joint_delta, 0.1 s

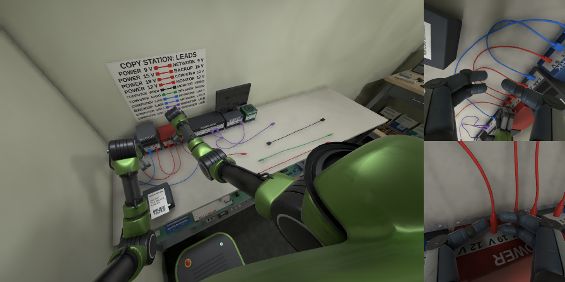R joints -12 45 55 -22 -99 -84, 719 -83 888, 4 32 -95, -7 95 31, 17, tips 0 -18 130, 12 16 131, -12 16 130. L joints -13 18 117 -16 -94 -153, 577 125 991, 8 -11 -99, 95 32 4, 21, tips 0 20 129, 12 -19 131, -12 -18 130. Torso joints 600. Base. Head -24 50. Camera 106 -31 1601, 58 -26 -77, -41 -91 0

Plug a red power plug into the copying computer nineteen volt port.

R496459639493441479499t500500500i500499500m500500500 L434469494536539408501t500500499i500500500m500500500
